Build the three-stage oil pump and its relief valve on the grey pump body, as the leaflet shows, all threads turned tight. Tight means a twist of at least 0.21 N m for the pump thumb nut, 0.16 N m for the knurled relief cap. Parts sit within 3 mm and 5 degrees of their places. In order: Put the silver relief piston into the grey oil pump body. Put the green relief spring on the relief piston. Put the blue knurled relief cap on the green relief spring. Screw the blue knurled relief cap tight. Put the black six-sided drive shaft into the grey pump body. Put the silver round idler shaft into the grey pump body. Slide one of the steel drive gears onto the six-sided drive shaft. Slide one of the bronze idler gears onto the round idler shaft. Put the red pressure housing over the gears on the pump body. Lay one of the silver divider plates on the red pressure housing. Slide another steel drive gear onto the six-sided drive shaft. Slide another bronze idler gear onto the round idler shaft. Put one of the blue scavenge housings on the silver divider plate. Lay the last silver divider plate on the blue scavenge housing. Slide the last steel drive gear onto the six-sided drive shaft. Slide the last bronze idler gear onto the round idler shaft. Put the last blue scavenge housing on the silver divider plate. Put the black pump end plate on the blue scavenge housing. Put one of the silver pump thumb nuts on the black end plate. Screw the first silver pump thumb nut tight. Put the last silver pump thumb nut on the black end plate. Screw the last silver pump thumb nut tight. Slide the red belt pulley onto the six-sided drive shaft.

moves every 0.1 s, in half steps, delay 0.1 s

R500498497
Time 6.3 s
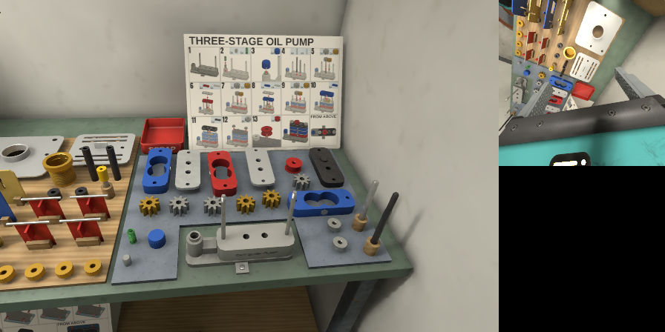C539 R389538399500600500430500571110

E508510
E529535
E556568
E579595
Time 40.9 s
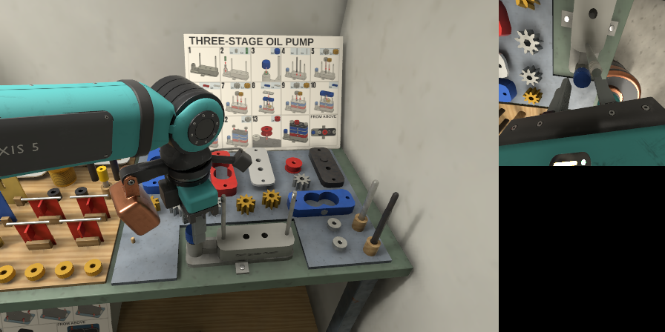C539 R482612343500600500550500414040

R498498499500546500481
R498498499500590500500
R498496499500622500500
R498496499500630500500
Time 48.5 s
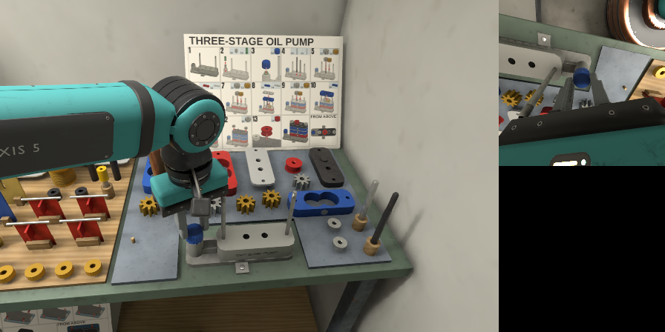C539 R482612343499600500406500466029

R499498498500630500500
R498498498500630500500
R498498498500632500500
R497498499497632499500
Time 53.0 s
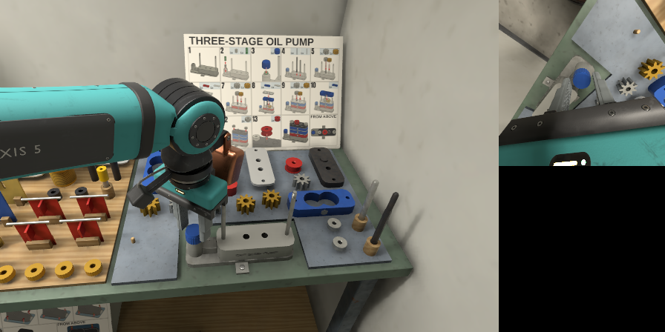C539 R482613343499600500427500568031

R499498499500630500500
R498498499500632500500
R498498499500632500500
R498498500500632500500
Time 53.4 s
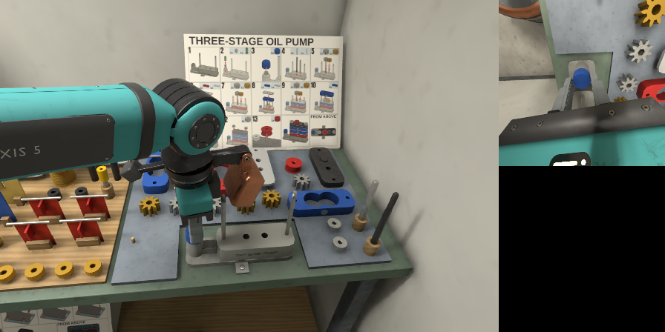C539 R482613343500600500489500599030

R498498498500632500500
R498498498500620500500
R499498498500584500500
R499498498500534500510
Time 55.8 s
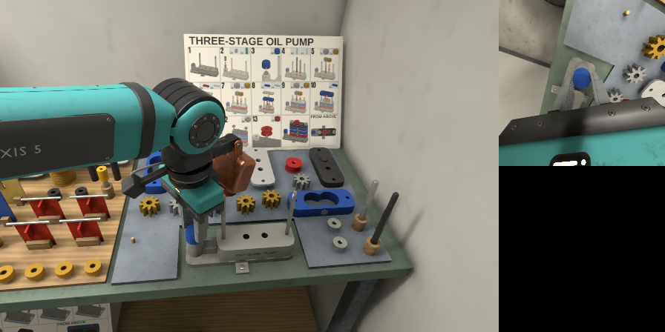C539 R482613343500600500450500587030

R498498499500576500500
R498498499500560500500
R498498499500498500500
hold
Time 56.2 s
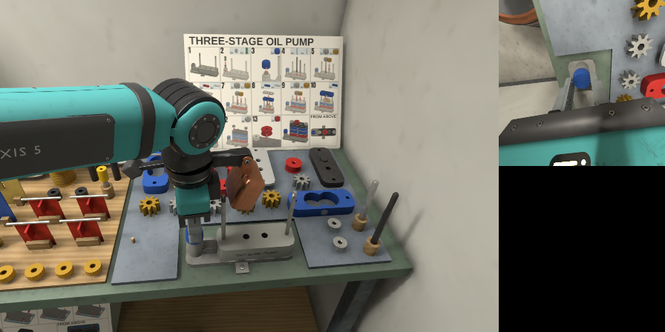C539 R482613343500600500481500598030

hold
hold
hold
R498498499500520500500
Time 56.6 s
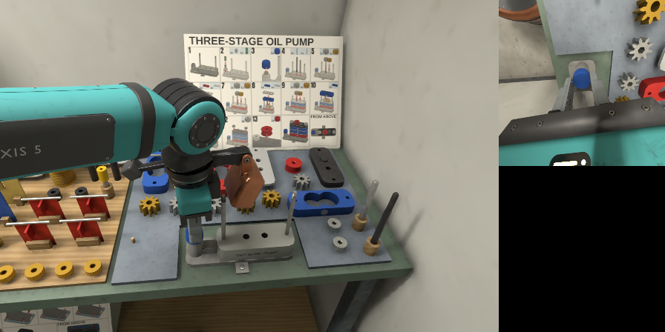C539 R482613343499600500472500596029

R498498499500540500500
R498498499500540500500
hold
hold
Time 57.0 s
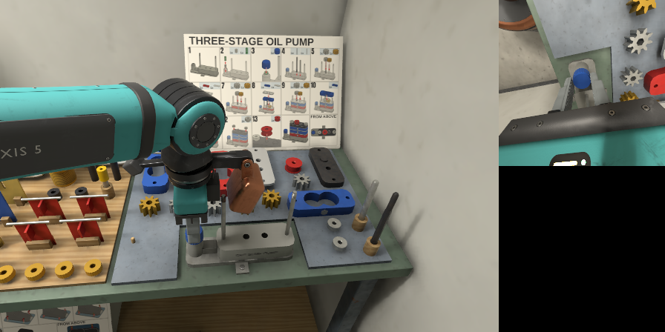C539 R482613343499600500489500599030

hold
hold
R500498500500504500512
hold
hold
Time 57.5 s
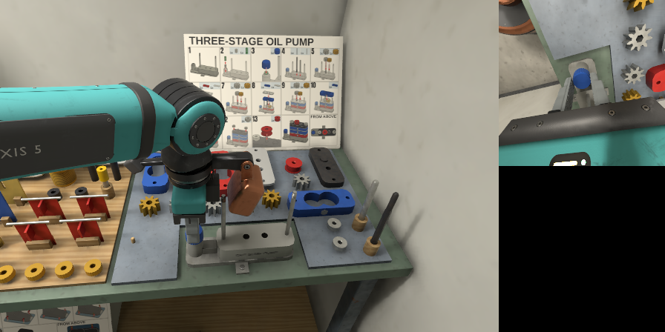C539 R482613343499600500491500600042

R498498498
hold
hold
hold
R498476498
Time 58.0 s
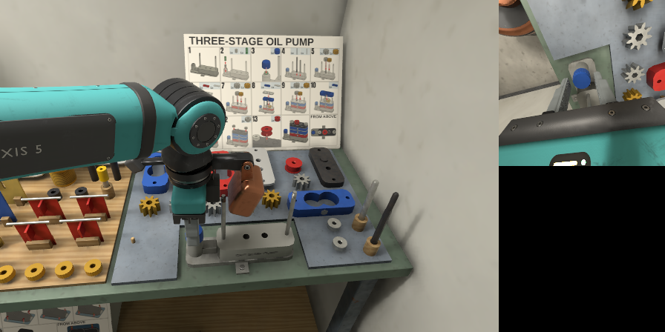C539 R482613343499600500492500600042

R500452500
R506418502502504500500
R518400505500512500500
R543396513500526500500
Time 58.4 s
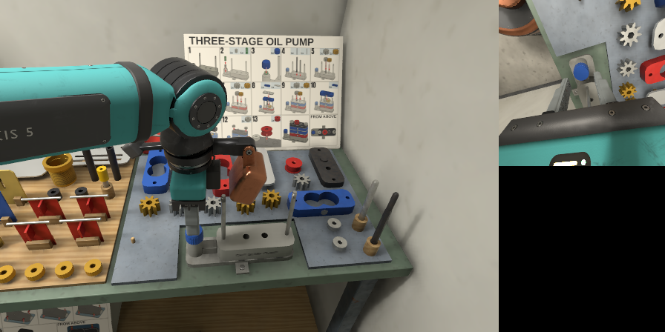C539 R483601344499600500495500600042

R571408522500544500500
R602430529500560500500
R626450530500574500494
R642464528500580500500
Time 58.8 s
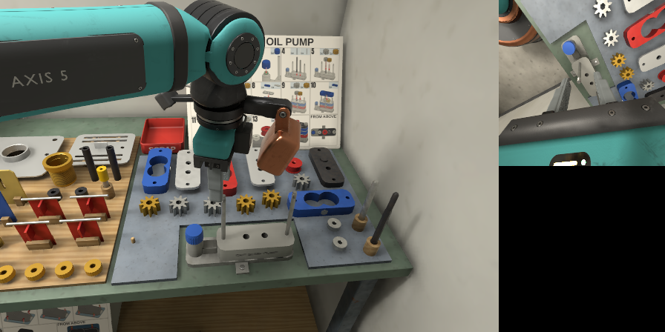C539 R499587348500600501527499596035

R651470520500582500493
R653472511500582500500
R653474503499580498496
R653474496499578498500
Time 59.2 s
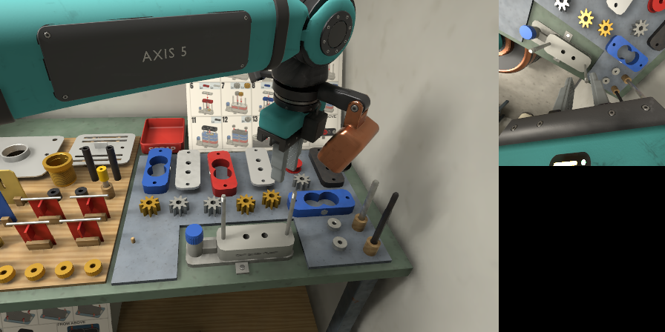C539 R526582351499600501570500571024

R654476491499574499500
R651482484500570500500
R644490481500566500500
R621504479500556500500
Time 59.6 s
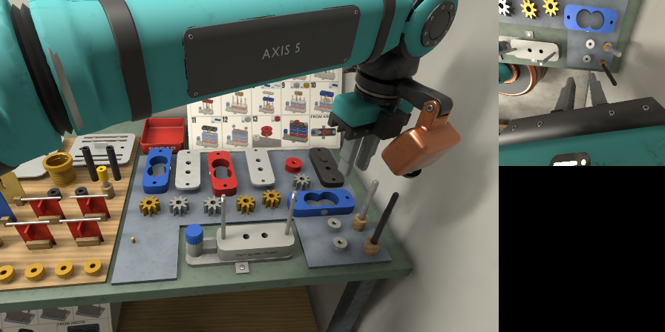C539 R553579349499600501594500534024

R597518480499544497500
R559528487499528498500
R530530492
R508520499500506498500
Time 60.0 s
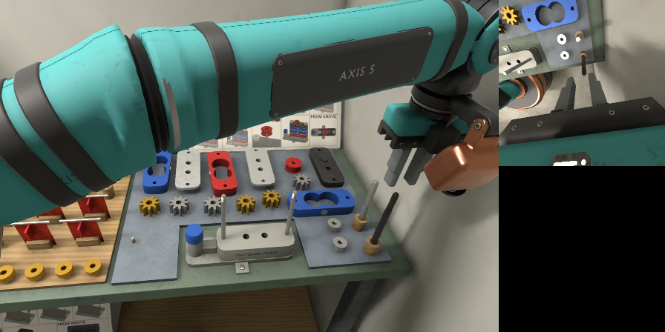C539 R566584347500600500599500514024

R500508500
hold
hold
R496510501500496500500
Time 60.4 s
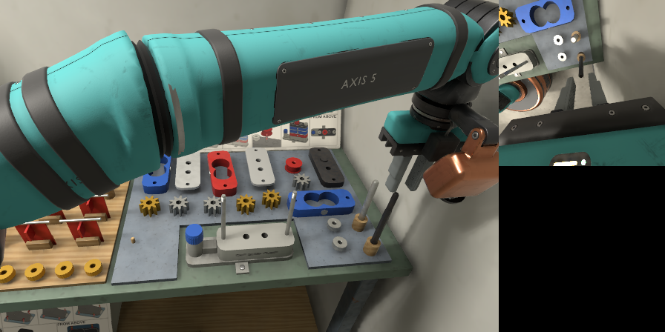C539 R567585347501600501599499513024

R496522501500492502500
R496540501
R498550502500496500500
R496556499
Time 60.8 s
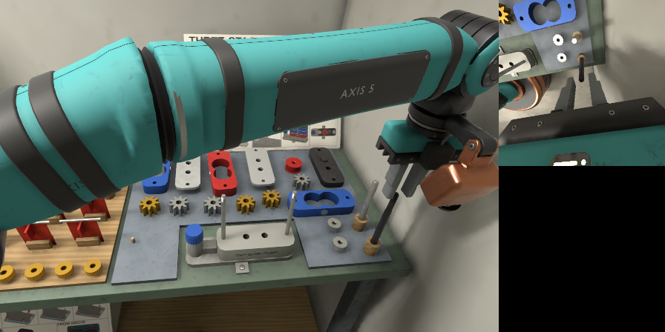C539 R566593347500600501599500517024

R496554499
R496542499
R498530502
hold
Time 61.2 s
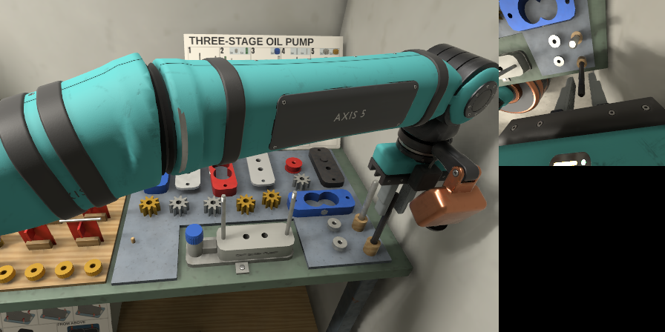C539 R566600347500600501599500517024

hold
hold
R498498500500500500476
hold
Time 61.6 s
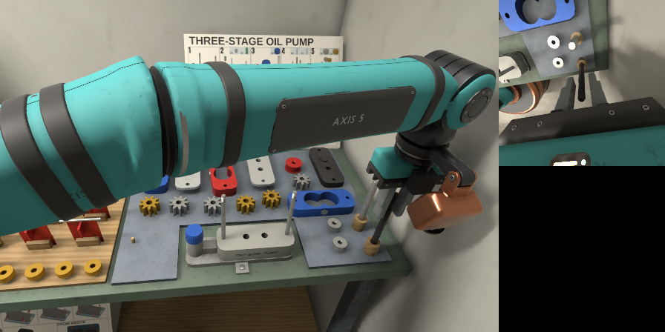C539 R566601347500600501599500517019

hold
hold
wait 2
R496476499
R496454499
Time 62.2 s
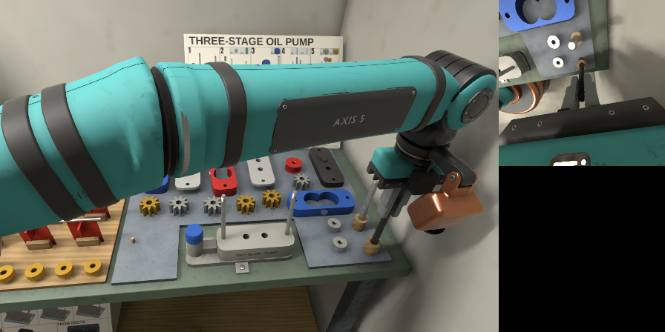C539 R566600347499600501599500517010

R491428503
R480418509
R449426528
R415444546
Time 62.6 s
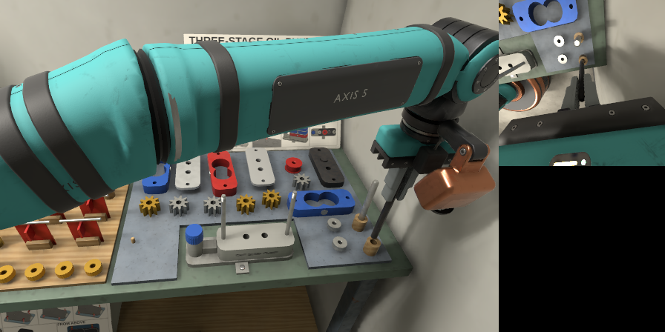C539 R563588349500600501599500517010

R379466552500502500500
R358482547
R345494527500504500500
R343498507
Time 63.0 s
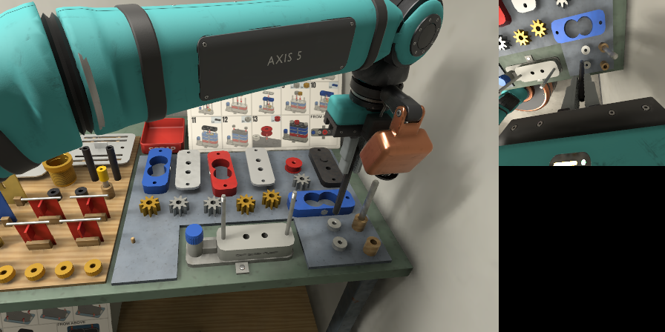C539 R540584357500600500599500516010

R343502479502504502500
R350506459
R370512447
R397520445500502500500
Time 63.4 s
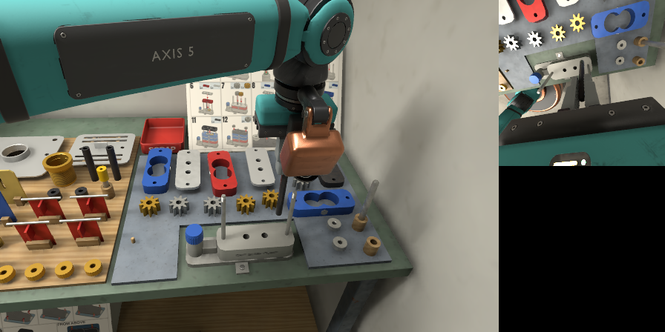C539 R512586350500600501599500514010

R433526458
R463528475
R485518490
R495508495
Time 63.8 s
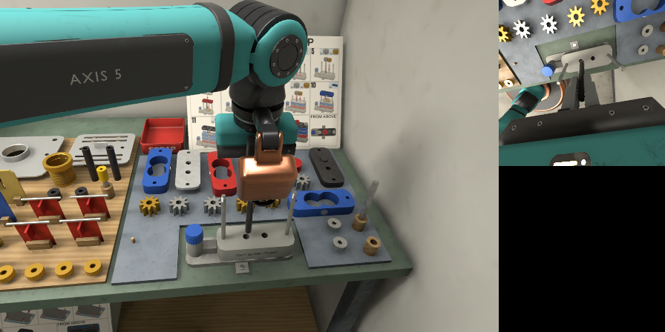C539 R506590346500600501599500513010

hold
R496496497
hold
R498498500
R498502500500502500500
